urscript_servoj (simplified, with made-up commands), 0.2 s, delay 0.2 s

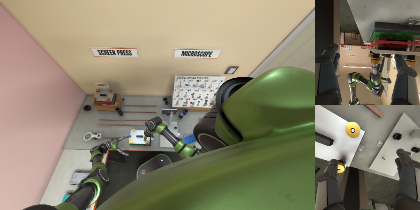R joints -15 -18 104 30 -81 99, 335 -120 115, 1 -17 -99, 5 -98 17, 126, tips 0 -80 143, 12 74 147, -12 74 146. L joints 15 11 38 75 -82 123, 368 99 72, -46 -79 -40, 86 -51 3, 126, tips 0 75 145, 12 -74 147, -12 -74 147. Torso joints 830. Base. Camera 93 -32 1021, 46 -26 -85, -49 -87 0
right: servoj([-0.2627, -0.3066, 1.8237, 0.5222, -1.4115, 1.7253])
right: rq_move(0)
right: set_thumb([0.000, -0.080, 0.143])
right: set_index([0.012, 0.074, 0.147])
right: set_middle([-0.012, 0.074, 0.146])
left: servoj([0.2701, 0.1876, 0.6714, 1.3104, -1.4256, 2.1485])
left: rq_move(0)
left: set_thumb([0.000, 0.075, 0.145])
left: set_index([0.012, -0.074, 0.147])
left: set_middle([-0.012, -0.074, 0.147])
set_torso([0.830])
set_base([0.000, 0.000, 0.0000])

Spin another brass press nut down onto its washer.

right: servoj([-0.2479, -0.3825, 1.8786, 0.5213, -1.4109, 1.6978])
right: set_thumb([0.000, -0.070, 0.147])
right: set_middle([-0.012, 0.074, 0.147])
left: servoj([0.2706, 0.1832, 0.6810, 1.2960, -1.4164, 2.1682])
left: rq_move(1)
left: set_thumb([0.000, 0.075, 0.146])
left: set_index([0.012, -0.074, 0.146])
left: set_middle([-0.012, -0.074, 0.146])
set_base([0.000, 0.000, -0.0005])
